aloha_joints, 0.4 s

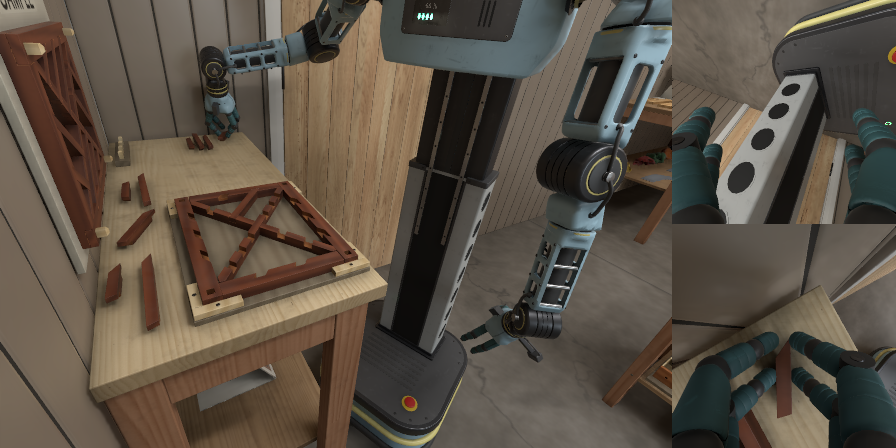R joints -49 41 48 89 -142 83 21, 111 -687 897, -26 -28 -93, -61 79 -7, 8, tips 19 -12 131, 19 12 131, -19 13 132, -19 -14 131. L joints 4 9 -41 6 -107 47 -49, 26 232 562, -51 -32 -80, 84 -37 -39, 112, tips 19 66 131, 19 -66 131, -19 -66 131, -19 66 131. Torso joints 822. Base. Camera 760 237 1220, -70 -49 -52, -60 80 6
[0.077, 0.149, -0.717, 0.100, -1.874, 0.815, -0.850, 1.00, 0.019, 0.066, 0.131, 0.019, -0.066, 0.131, -0.019, -0.066, 0.131, -0.019, 0.066, 0.131, -0.847, 0.722, 0.844, 1.560, -2.487, 1.454, 0.374, 0.07, 0.019, -0.012, 0.131, 0.019, 0.012, 0.131, -0.019, 0.013, 0.132, -0.019, -0.014, 0.131, 0.822, 0.000, 0.000, 0.000]

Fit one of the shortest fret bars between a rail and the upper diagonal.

[0.077, 0.149, -0.717, 0.100, -1.874, 0.815, -0.850, 1.00, 0.019, 0.066, 0.131, 0.019, -0.066, 0.131, -0.019, -0.066, 0.131, -0.019, 0.066, 0.131, -0.849, 0.721, 0.845, 1.560, -2.487, 1.452, 0.373, 0.00, 0.019, -0.005, 0.131, 0.019, 0.004, 0.131, -0.019, 0.014, 0.130, -0.019, -0.015, 0.131, 0.822, 0.000, 0.000, 0.000]
